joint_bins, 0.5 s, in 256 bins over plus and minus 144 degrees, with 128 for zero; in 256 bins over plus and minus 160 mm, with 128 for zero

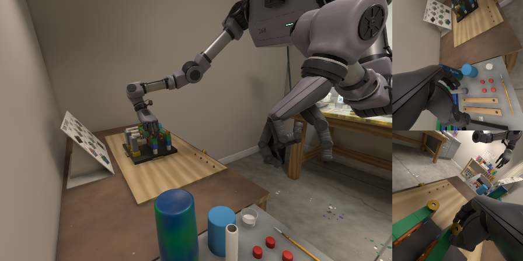R joints 36 22 44 50 -100 -118, 483 -399 141, 0 -1 -100, -22 98 -1, 23, tips 15 27 124, 22 65 125, 5 65 125, -11 40 66, -27 37 59. L joints 9 20 119 31 -103 -49, 450 342 298, 4 38 -93, -52 80 30, 65, tips 15 -7 125, 24 -86 125, 5 -87 125, -11 -40 66, -27 -37 60. Torso joints 796. Base. Camera 772 510 466, -49 -81 -32, -84 53 -5

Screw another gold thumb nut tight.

113 133 149 139 143 160 15 129 141 124 128 121 127 128 122 126 128 128 124 128 128 125 128 128 128 128 128 128 172 128 128 128 128 128 128 128 128 128 128 128 128 128 128 128 128 128 128 128
